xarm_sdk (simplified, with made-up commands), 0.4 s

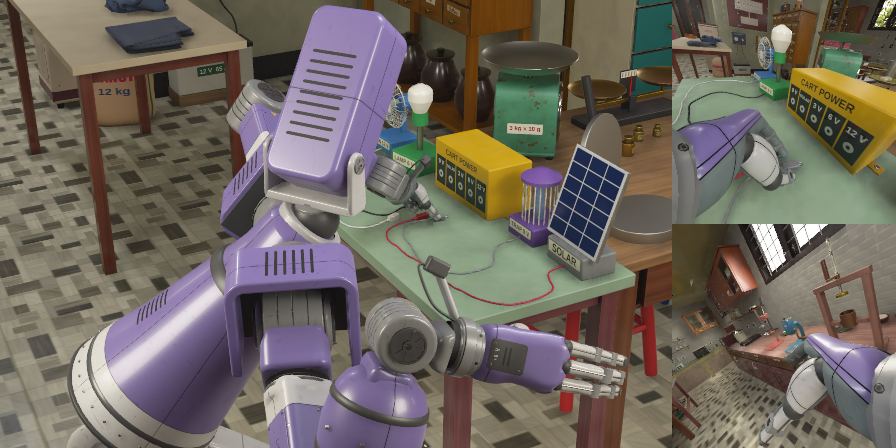R 424 -378 330, 64 60 -49, 73 -68 12, 96, tips 15 -12 123, 21 106 124, 4 106 125, -13 107 122. L 403 659 22, 63 11 -77, 17 -99 0, 9, tips 15 -29 124, 15 -64 125, 6 -44 74, -10 -40 66. Base. Camera 118 -1437 1030, 3 90 -44, 100 -5 -3
right.set_servo_cartesian([424.4, -378.5, 330.2, 166.0, -59.7, 59.1])
right.set_gripper_position(850)
right.move_thumb(14.9, -12.0, 123.1)
right.move_index(21.1, 105.6, 124.2)
right.move_middle(3.9, 106.3, 125.3)
right.move_ring(-12.6, 106.7, 121.6)
left.set_servo_cartesian([402.8, 659.0, 22.0, 179.8, -39.4, 10.0])
left.set_gripper_position(84)
left.move_thumb(14.9, -29.2, 124.2)
left.move_index(15.2, -63.8, 124.8)
left.move_middle(6.2, -43.6, 74.4)
left.move_ring(-10.1, -40.2, 65.7)
base.move(0.0, 0.0, 0.0)

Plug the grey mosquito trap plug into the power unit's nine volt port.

right.set_servo_cartesian([424.4, -378.5, 330.2, 166.0, -59.8, 59.1])
left.set_servo_cartesian([403.9, 660.0, 14.9, 179.9, -39.4, 10.0])
left.set_gripper_position(87)
left.move_thumb(14.9, -29.0, 124.2)
left.move_index(14.9, -64.4, 124.9)
left.move_middle(6.1, -43.4, 74.1)
left.move_ring(-10.1, -40.2, 65.8)
base.move(-0.1, 0.1, 0.0)
